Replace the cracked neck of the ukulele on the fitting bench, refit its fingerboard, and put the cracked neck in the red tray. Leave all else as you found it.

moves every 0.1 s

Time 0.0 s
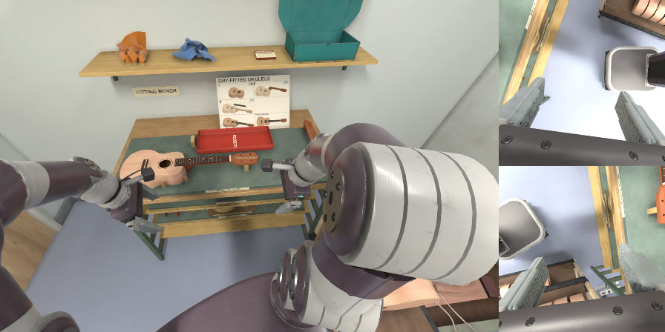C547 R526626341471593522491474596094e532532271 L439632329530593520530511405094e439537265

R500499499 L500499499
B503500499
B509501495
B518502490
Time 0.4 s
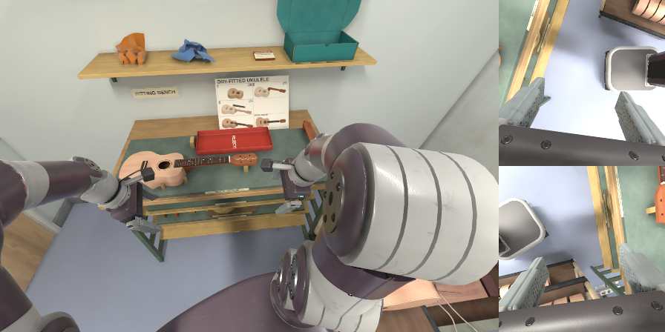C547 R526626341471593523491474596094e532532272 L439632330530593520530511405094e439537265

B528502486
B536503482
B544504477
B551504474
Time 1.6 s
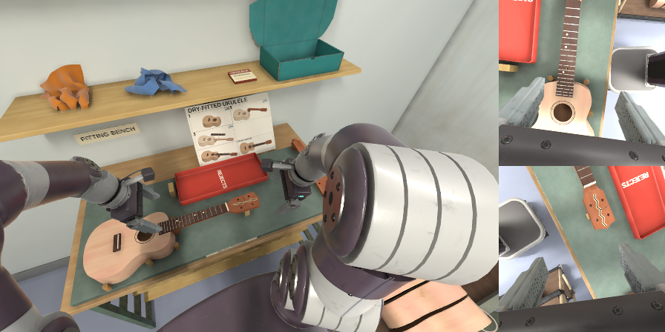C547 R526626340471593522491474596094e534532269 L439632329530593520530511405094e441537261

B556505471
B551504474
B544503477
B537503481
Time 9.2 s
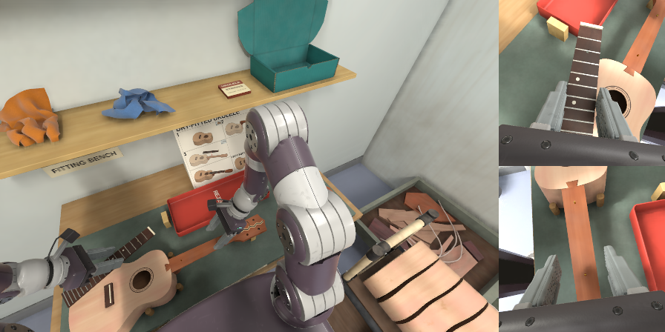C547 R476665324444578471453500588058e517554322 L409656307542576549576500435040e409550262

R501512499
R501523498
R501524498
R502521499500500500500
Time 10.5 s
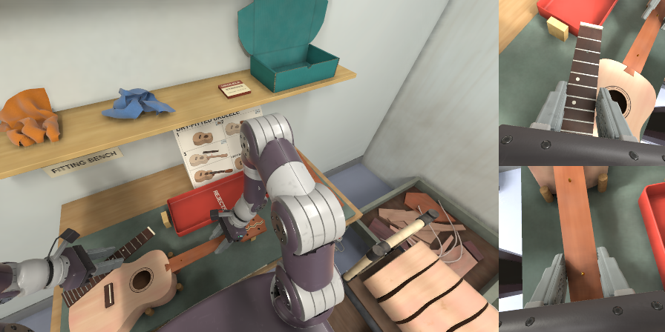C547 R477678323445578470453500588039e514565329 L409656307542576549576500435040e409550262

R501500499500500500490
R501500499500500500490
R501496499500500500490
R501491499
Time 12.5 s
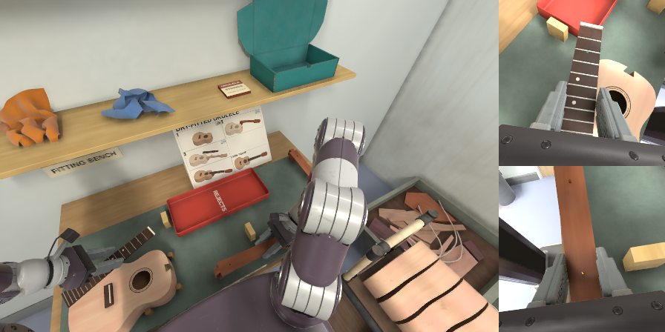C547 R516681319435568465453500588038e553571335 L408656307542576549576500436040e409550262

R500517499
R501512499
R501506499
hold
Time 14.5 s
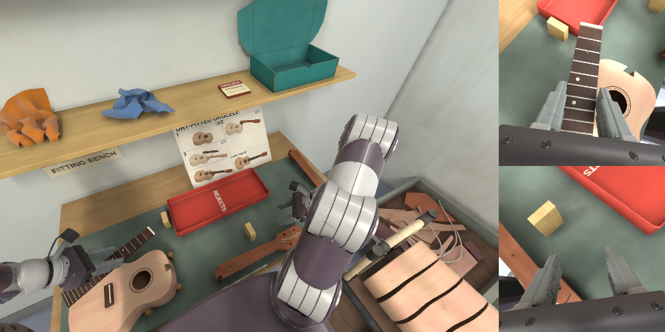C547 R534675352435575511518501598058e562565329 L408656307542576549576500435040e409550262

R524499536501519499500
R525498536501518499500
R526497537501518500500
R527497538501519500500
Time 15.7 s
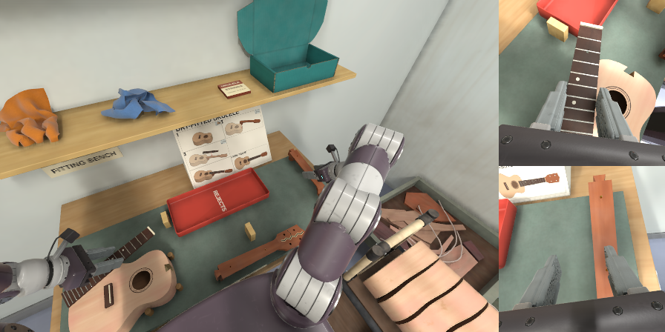C547 R573672403460570559584503553058e572574333 L408656307542576549576500436040e409550262

R520503522502511501500
R510502511
R503500502501502500500
hold
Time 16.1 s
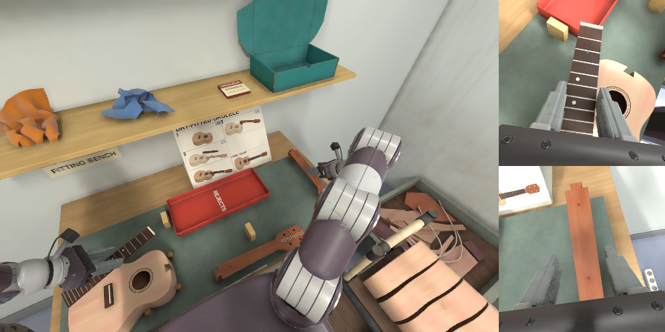C547 R577673407463569563588504547058e574578335 L408656307542576549576500436040e409550262

hold
hold
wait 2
R499498498
hold
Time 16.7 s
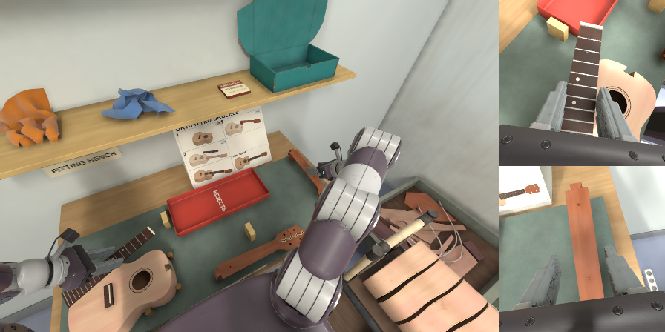C547 R576673407464569563588503547058e574578335 L408656307542576549576500435040e409550262

hold
hold
R501511500500501500500
R502522501
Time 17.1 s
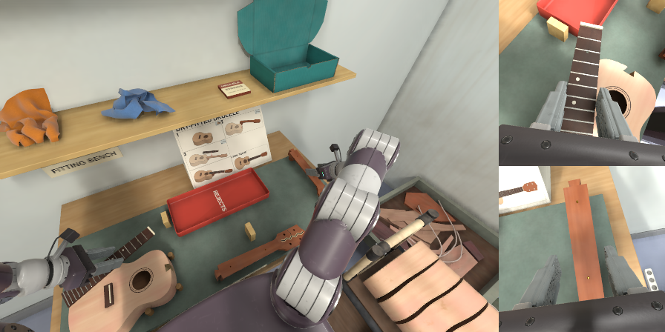C547 R577677407464569563588504547058e574579336 L408656307542576549576500435040e409550262

R501524500
R500520499
R500515498
R500509499500501500500
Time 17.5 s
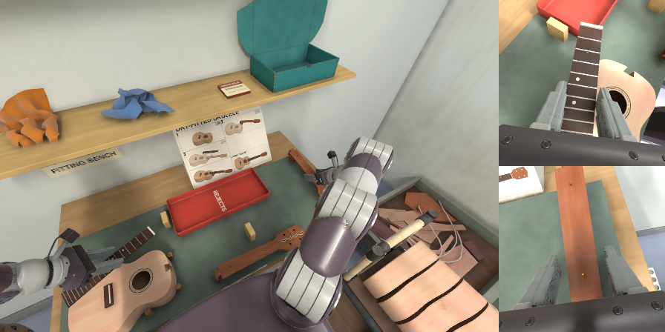C547 R577685407464569563588504546058e575587338 L408656307542576549576500436040e409550262

R500504499
R500500499500500500500
hold
hold
R500499498500500500460
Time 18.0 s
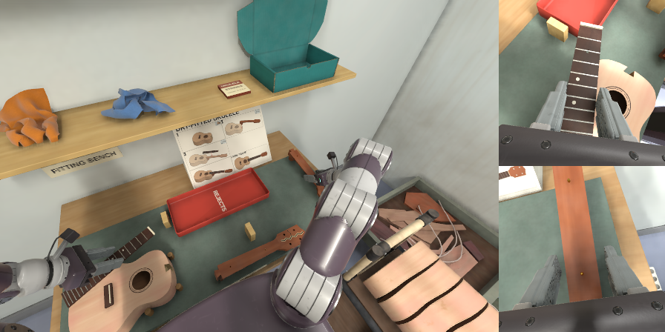C547 R577686407464569563589504546058e576588338 L408656307542576549576500435040e409550262

R499499499500500500460
R499499499500500500460
R500499499500500500490
R500496499500500500490
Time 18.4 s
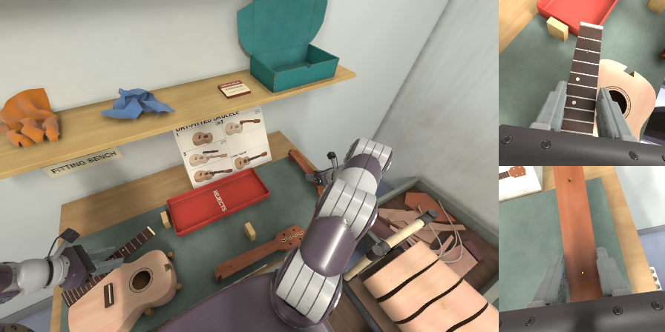C547 R577686407464569563589504546038e576588338 L408656307542576549576500435040e409550262

R500490499500500500490
R499482499
R499474498
R492473494500497500500
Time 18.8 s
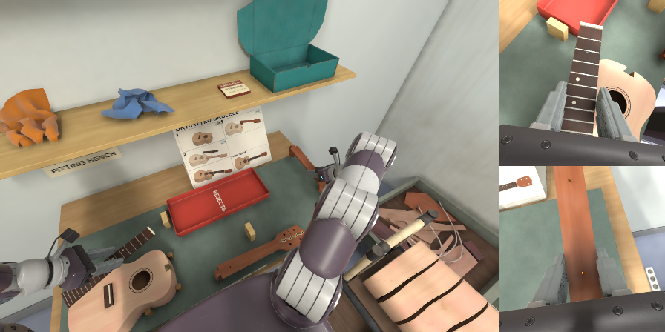C547 R576678407464569563589504546038e574583337 L408656307542576549576500435040e409550262

R481477486500493499500
R469483479500489498500
R460488475499486498500
R456491472498484499500
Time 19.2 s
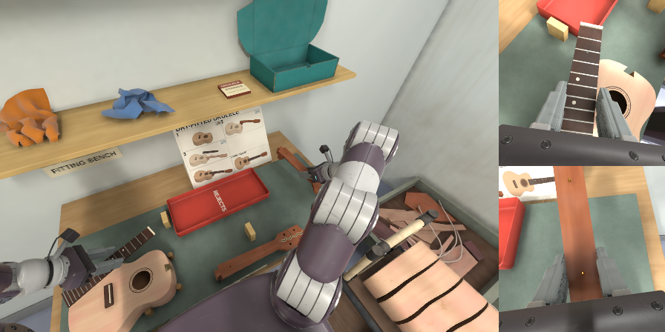C547 R562671398456571555579502561038e569573334 L408656307542576549576500435040e409550262

R454493470498483499500
R455495469499482499500
R455496468499482499500e484486500 Le501500500
R456496468499482499500
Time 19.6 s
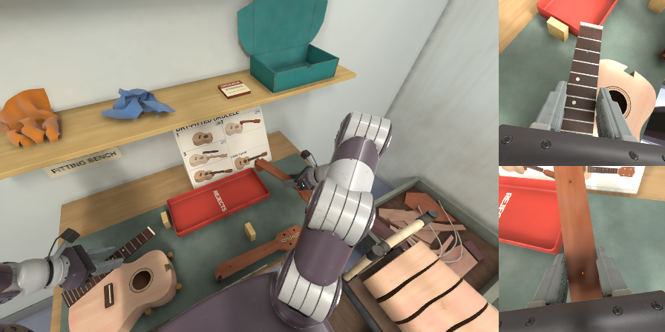C547 R543670385445573541561501579038e562566332 L408656307542576549576500435040e409550262

R457497468499482499500
R458497468499482499500
R459497467499482499500
R461497467499483500500
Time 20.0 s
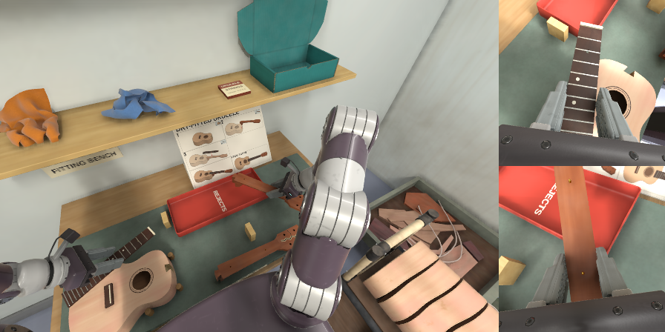C547 R525669372438575525538501592038e553562331 L408657307542576549576500436040e409550262

R463497467499483500500
R464497467500482500500
R464496467500482500500
R466495467500483500500
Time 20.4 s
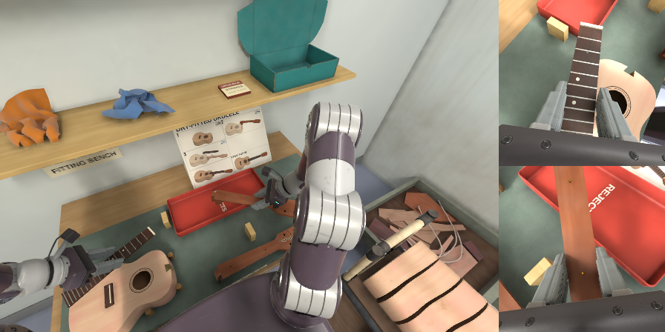C547 R509667358435575508514501599038e545559330 L408657307542576549576500436040e409550262

R466495466500482500500
R467495466500482500500
R468495466500482500500
R470495466500483500500
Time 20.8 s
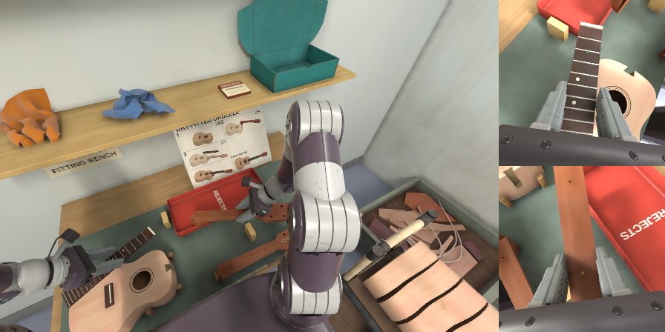C547 R495666344436576491487501599038e534556328 L409657307542576549576500436040e409550262

R471496466500483500500
R471496465500482500500
R471497465501482500500
R475498469501485500500
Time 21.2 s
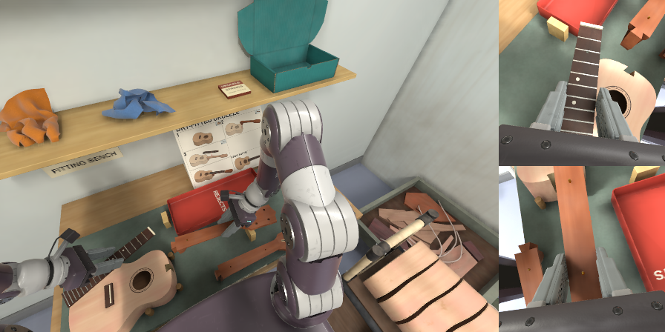C547 R482665330442577476462500592038e524554324 L409657307542576549576500436040e409550262

R481499475500488500500
R489499484500492500500
R496499493
hold
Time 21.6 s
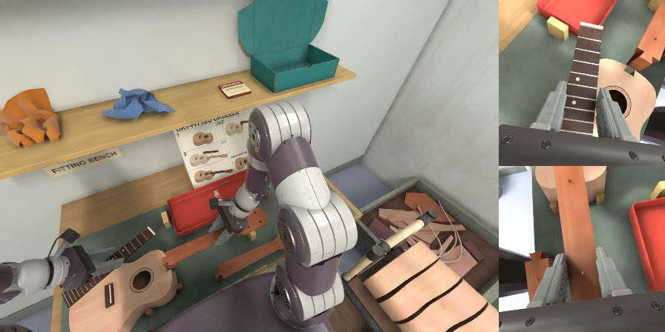C547 R478665324444578471453500589038e518553322 L409657307542576549576500435040e410550262

hold
hold
hold
R501500499
R502500500
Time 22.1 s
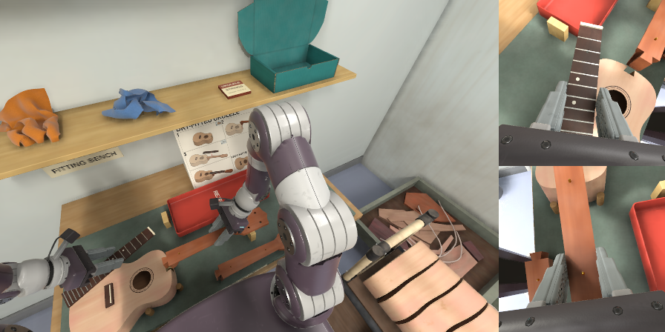C547 R478665324444578470454500589038e518554322 L409657307542576549576500435040e409550262

hold
hold
hold
R499500497500500498500
R498501496499500497500
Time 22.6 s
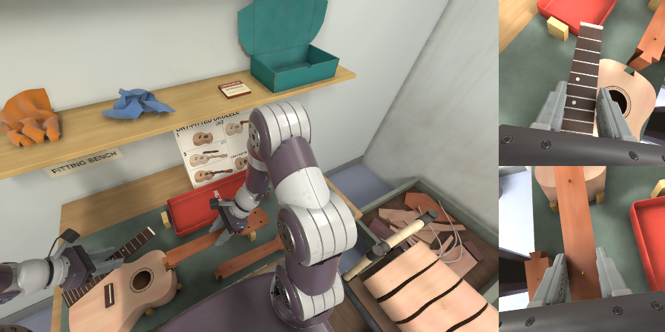C547 R478665324445578471454501589038e518554322 L409657307542576549576500435040e409550262

R498500497
hold
R501499499
hold
hold
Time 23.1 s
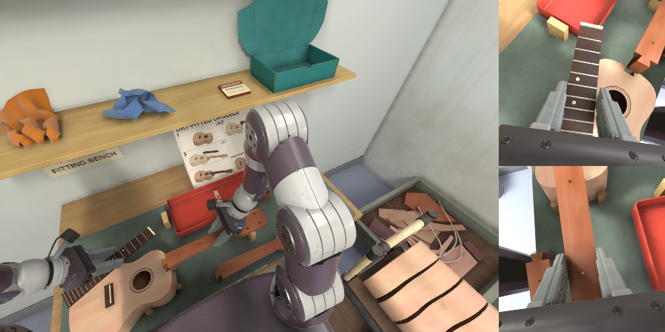C547 R477666324446579470454502589038e517554322 L409657307542576549576500435040e409550262

hold
R500500500502500500500
R500500500503500500500
hold
hold
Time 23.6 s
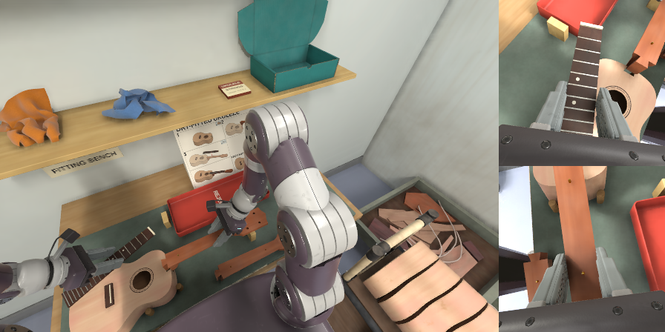C547 R477666324447580472454500589038e517553321 L409657307542576549576500435040e409550262

R501499500
hold
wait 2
R500501500501500501500
R500504500
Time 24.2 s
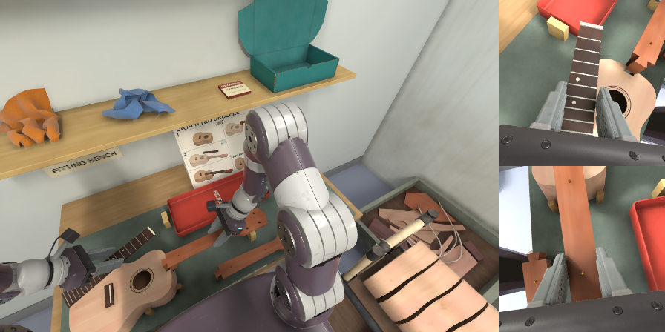C547 R477667324446580472453499588038e517554321 L409657307542576549576500435040e409550262

R501508500
R501511499
R501514499
R501515500
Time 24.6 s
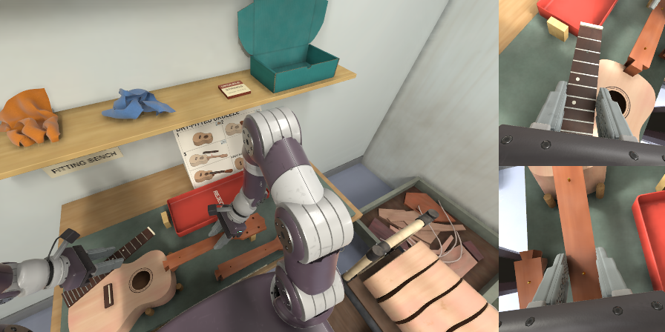C547 R477672324446579472453499588038e515558324 L409657307542576549576500436040e409550262

R501514500
R501512499
R501510499
R501505499
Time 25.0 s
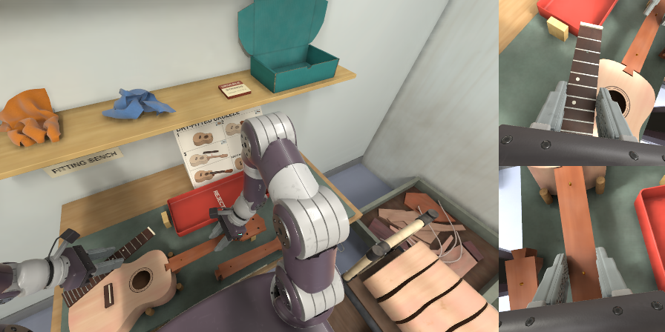C547 R476676325445579472453499588038e514563328 L409657308542576549576500435040e409550262

hold
R501505499
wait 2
R500503499
R499501499
hold
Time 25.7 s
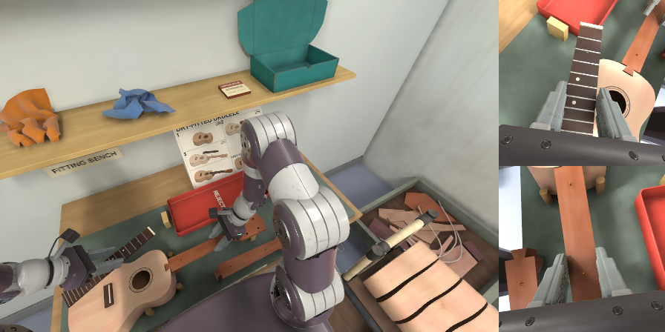C547 R476676324446579472453499588038e514562327 L408657308542576549576500435040e409550262

hold
hold
R500500499500500499520
R501498499
R501490499
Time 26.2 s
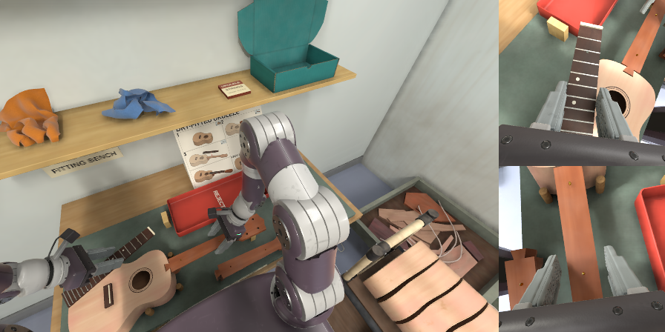C547 R476676324446580472453499588058e514562327 L409657307542576549576500436040e409550262

R502480498 L503499500
R506472497 L511500504500502500500
R514470497 L520501510500504500500
R530482497500500499500 L530502516500506500500
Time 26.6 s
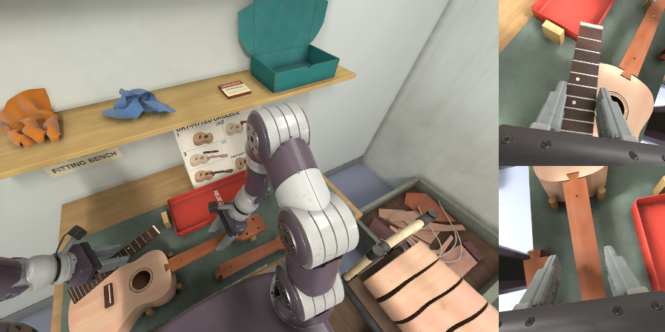C547 R479665324446580473454499589058e519552320 L413657310543577548574500433040e411550265

R545497497500499498500 L537502519500508500500
R551506497500499497500 L540502521500508500500
R552511495501499496500 L539502521501508500500
R551514493501499496500 L538503520501508500500
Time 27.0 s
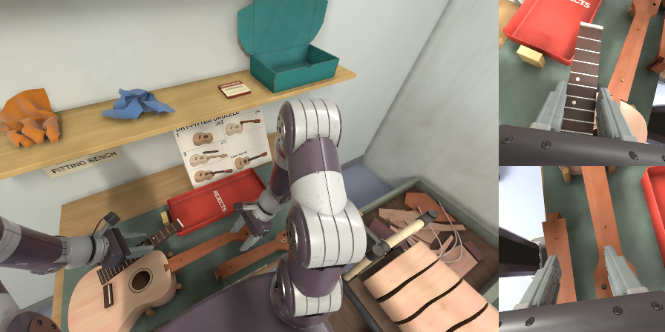C547 R500666322449582474453499588058e531551321 L429659319548577542566500425040e418551273

R548516492501500496500 L538503520500508500500
R537517494 L538502520500508500500
R525516496500499497500 L538502520501508499500
R513510497 L538503521501508499500
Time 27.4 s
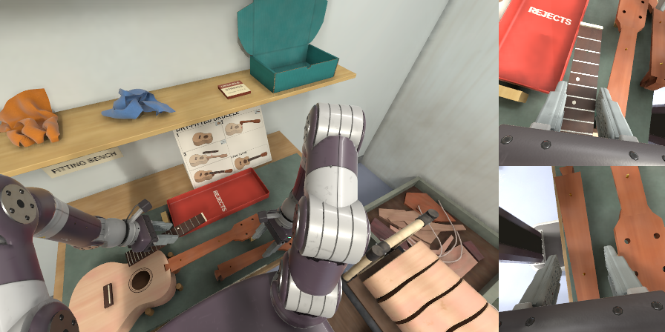C547 R516673320452584474453500588058e542556325 L446660329553577535556500417040e427553281

L536503520500508499500
L529502515501507500500
L521501510501505500500
L511499505
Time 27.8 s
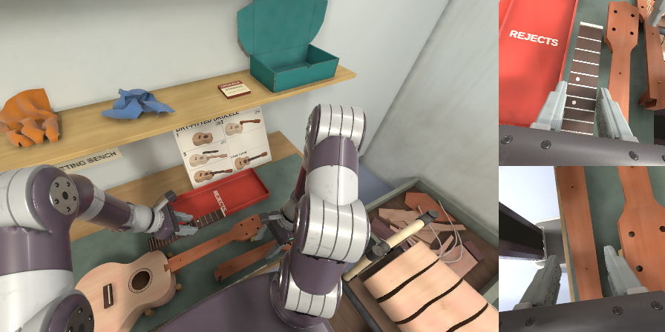C547 R517674320453584474453501588058e543556325 L459662336556577530547500412040e435556287

hold
hold
hold
hold
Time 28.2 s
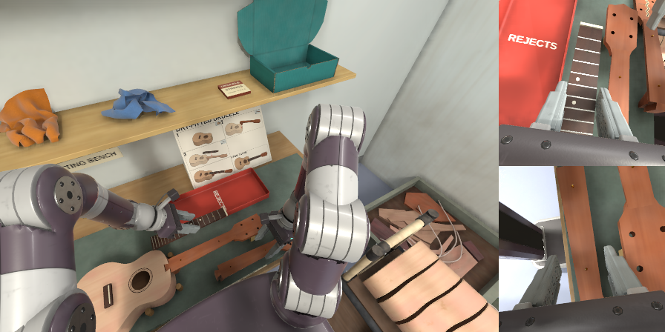C547 R517674320453584474453501588058e543556325 L460662336557577530547499412040e435556288

Re500500499 L504503487e500498501
L508506475
L509507470
L509508470
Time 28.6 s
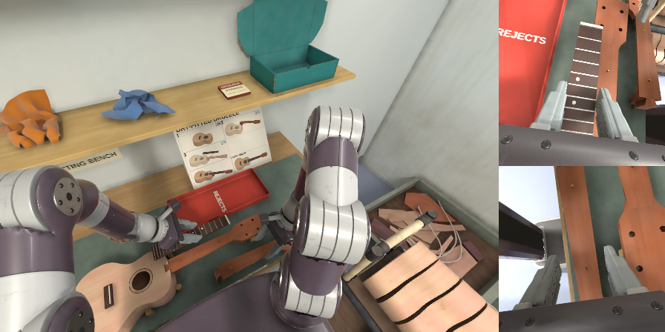C547 R517675320453584474453501588058e543557325 L462665328557577530547500412040e435556287

L509509473
L507509478
L504510486
L501509494
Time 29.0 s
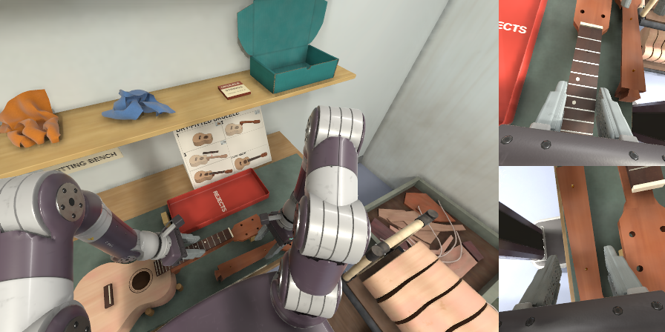C547 R517675320453584474453501588058e543557325 L465669319557577530547500412040e436558286

L500505498
hold
hold
R500499499 L500501498
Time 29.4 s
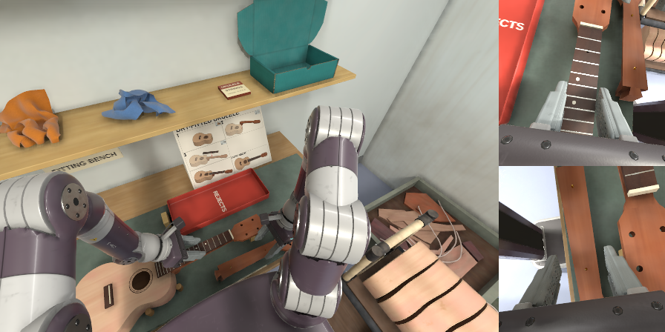C547 R517675320453584474453501588058e543557325 L465671319557577530547500412040e436559287

L500503498
Re501500505 L500505499e500502500
L500505499500499500500
L500503499
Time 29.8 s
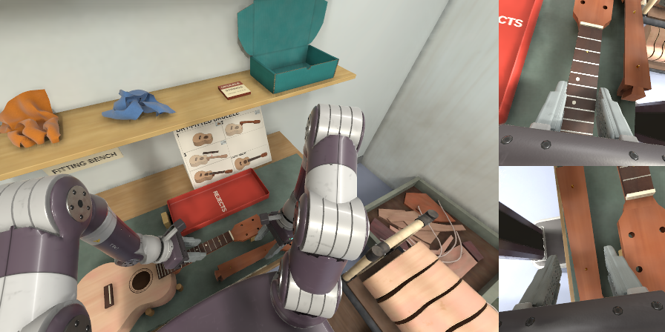C547 R517675320453584474453501588058e543557326 L465673319556577530548499412040e436561288

hold
hold
R500511500 L500500498500500500518
R500521500499500500500 L500499498
R500522500 L500493500
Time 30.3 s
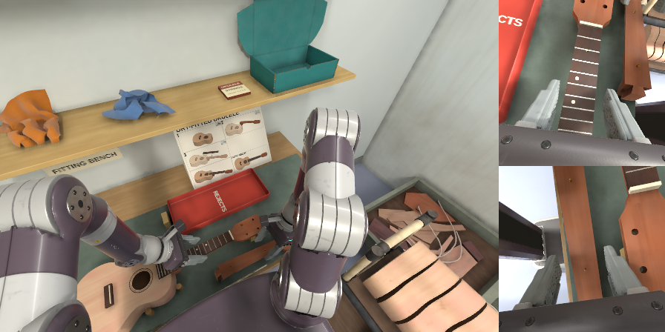C547 R517680320453584473453501588058e544562330 L465673319556577530548500412058e436561288

R500519500 L499485499
R500514499 L495477493
R500508498 L490473487
R500504498 L482473481
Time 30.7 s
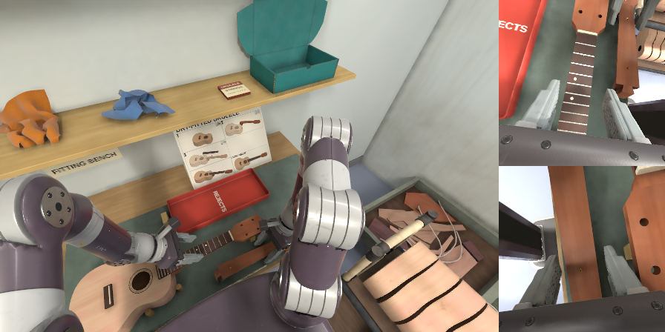C547 R517687320453584473453502588058e544569333 L463664316556577530548500412058e435553281

R500501499 L475475475
L473477472
L474478472
L478481476
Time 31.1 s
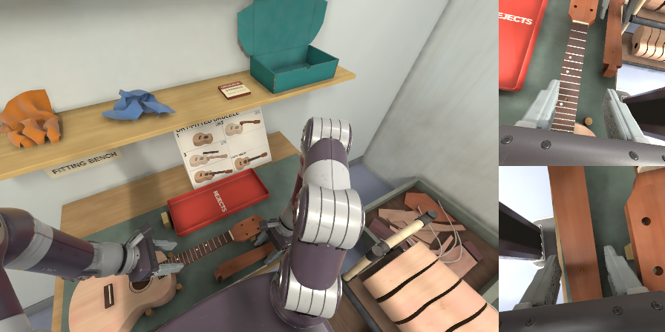C547 R517687320453584473453502588058e545569334 L452654305556577531548500412058e431544267

L483485481
L491492489
L497498496
hold
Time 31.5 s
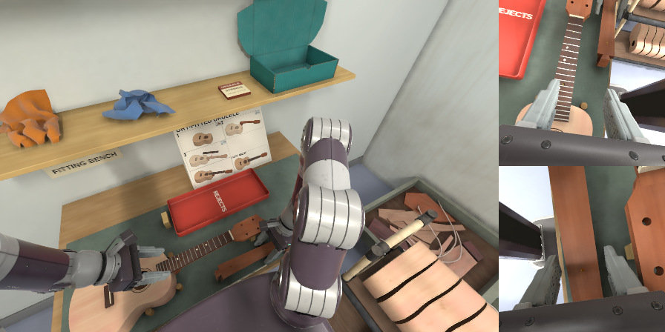C547 R517687320453584473453502588058e544569334 L447650301556577530548500412058e430541262

hold
R500499499500500500460
R500499499500500500460
R500499499500500500460
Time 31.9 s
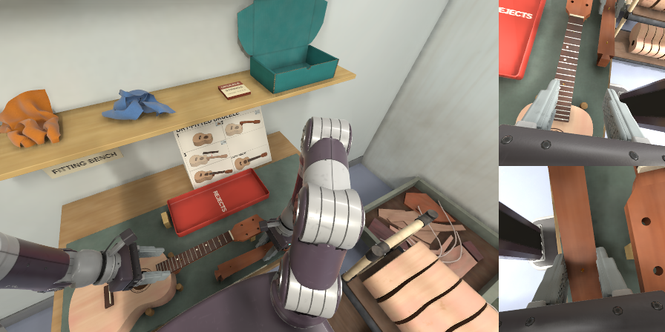C547 R517687320453584473453502588038e544569334 L447650301556577530548500412058e430541262

R500499499500500500490
R500498499500500500490
R500494499501500500490
R500487499
R500479499500500500500
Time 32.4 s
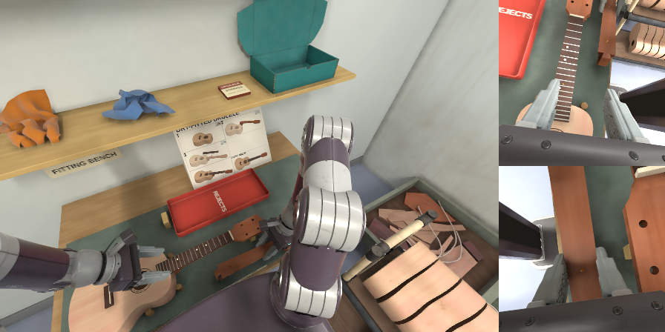C547 R517684320453584474453501588038e544566332 L447650301556577530548500412058e430541262

R499472499
R498466505499500501500
R496463512499501501500
R492462522499502502500
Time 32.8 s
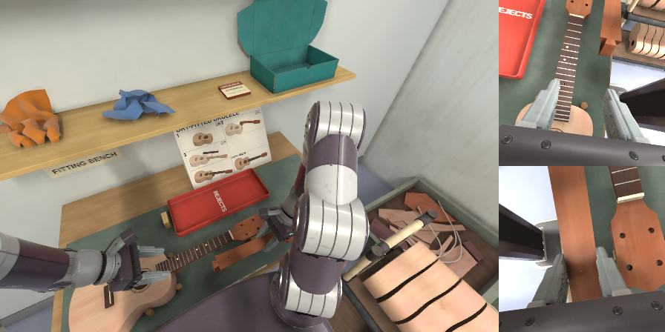C547 R516670323453584474454501589038e542553324 L447650301556577530548500412058e430541262

R488466531499502502500
R483477540500503501500
R478489544500504501500
R473498543500504500500
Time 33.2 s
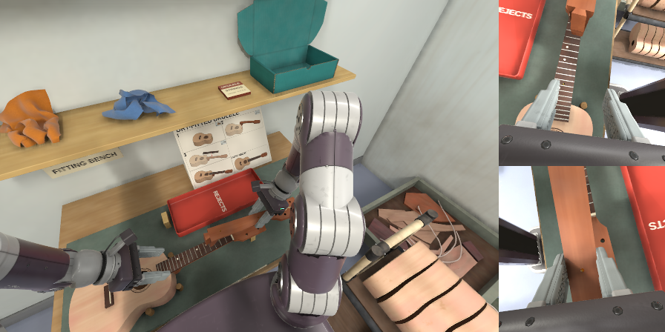C547 R509660340451584475458502591038e536549324 L447650301556577530548500412058e430541262

R468502542501504500500
R464504538502504501500
R462506535502504501500
R461508534501504500500
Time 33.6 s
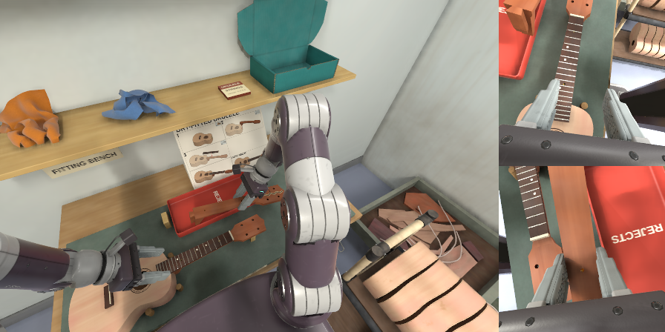C547 R494662357450584479463501593038e528555331 L447650300556577530548500412058e430541262

R460510533502504500500
R460513533502504501500
R463518531502503501500
R470526527501502502500
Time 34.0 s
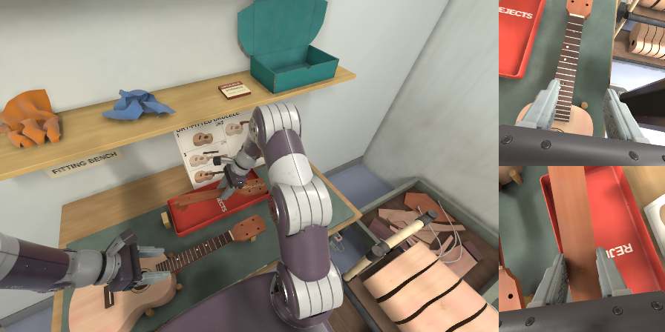C547 R477669371450585482467501594038e518565339 L447650300556577530548500412058e430541261

R478532521
R489532512
R497528503
R500520499
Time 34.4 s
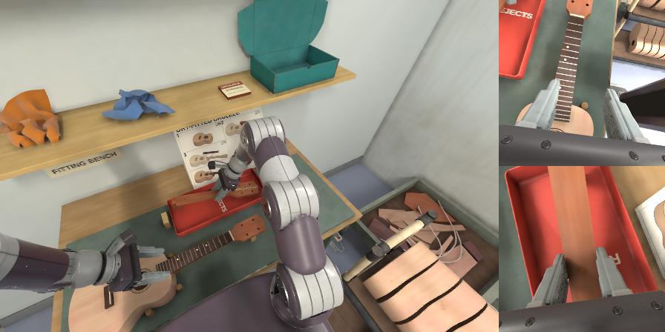C547 R471683377448584482467500595038e514579346 L447650300556577530548500412058e430541261

R500513499
R501507499
hold
hold
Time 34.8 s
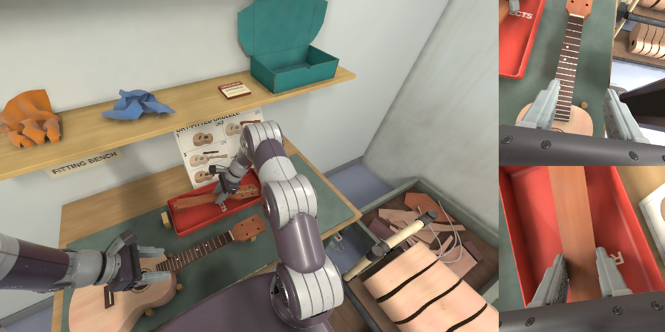C547 R471686377448584483468500595038e514581347 L447650300556577530548500412058e430541261

R500499499
R500500499500500500520
hold
R500499499
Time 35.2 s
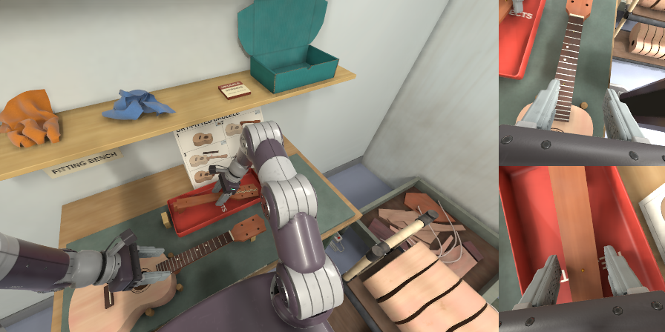C547 R471687377448584483468500595058e514582347 L447650300556577530548500412058e430541261

hold
R500497499
R500489499
R501480499
